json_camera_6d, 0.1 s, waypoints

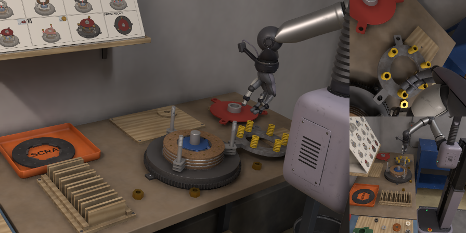R 215 -29 1364, -58 81 9, 69 42 59, 34, tips 13 16 104, 20 62 105, 5 63 105, -8 34 55. Base. Camera 676, 8 -91 -41
{"arm": {"position": [0.215, -0.029, 1.364], "rotation": [-0.442, -0.408, 0.799, 0.687, 0.420, 0.594], "gripper": 0.034, "thumb": [0.013, 0.016, 0.104], "index": [0.020, 0.062, 0.105], "middle": [0.005, 0.063, 0.105], "ring": [-0.008, 0.034, 0.055]}, "base": [0.000, 0.000, 0.000]}

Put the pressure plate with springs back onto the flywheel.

{"arm": {"position": [0.233, -0.012, 1.383], "rotation": [-0.444, -0.409, 0.797, 0.689, 0.414, 0.596], "gripper": 0.034, "thumb": [0.012, 0.015, 0.104], "index": [0.020, 0.062, 0.105], "middle": [0.005, 0.063, 0.105], "ring": [-0.008, 0.034, 0.056]}, "base": [0.000, 0.000, 0.000]}
